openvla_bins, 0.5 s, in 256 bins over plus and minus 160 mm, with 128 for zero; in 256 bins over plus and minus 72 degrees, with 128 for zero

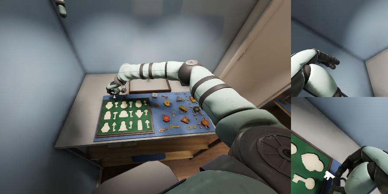R -192 -11 650, -3 65 76, -98 -15 9, 0, tips 14 29 91, 16 42 91, 5 38 54. L -195 -213 241, -21 59 78, 46 76 -45, 81, tips 13 10 103, 18 -89 104, 3 -90 105. Base. Head -22 45. Camera 564, 3 -65 -76

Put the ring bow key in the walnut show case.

131 164 134 128 119 118 0 127 129 128 127 129 129 128 128 128 128 128 128 128 128 128 255 128 128 128 128 128 128 128 128 128 128 128 128 128 128
